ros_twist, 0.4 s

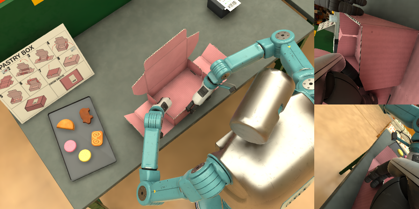R 391 -16 68, 9 0 -100, -2 100 -1, 82, tips 16 -1 124, 21 96 126, 4 95 125. L 519 121 45, 60 4 -80, -6 100 0, 0, tips 15 -38 124, 17 -49 125, 6 -45 63. Base. Camera -55 454 1527, 35 -20 -91, -61 -79 -6

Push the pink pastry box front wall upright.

right_twist: {linear: {x: 0.000, y: 0.000, z: 0.000}, angular: {x: 0.00, y: 0.00, z: 0.00}}
right_gripper: {position: 0.044}
right_thumb: {thumb_x: 0.000, thumb_y: 0.035, thumb_z: 0.001}
right_index: {index_x: 0.000, index_y: -0.038, index_z: -0.001}
right_middle: {middle_x: 0.000, middle_y: -0.033, middle_z: 0.000}
left_twist: {linear: {x: -0.005, y: -0.002, z: -0.002}, angular: {x: 0.03, y: -0.59, z: 0.00}}
left_gripper: {position: 0.000}
left_thumb: {thumb_x: 0.000, thumb_y: 0.000, thumb_z: 0.000}
left_index: {index_x: 0.000, index_y: 0.000, index_z: 0.000}
left_middle: {middle_x: 0.000, middle_y: 0.000, middle_z: 0.000}
cmd_vel: {linear: {x: 0.000, y: 0.000}, angular: {z: 0.000}}
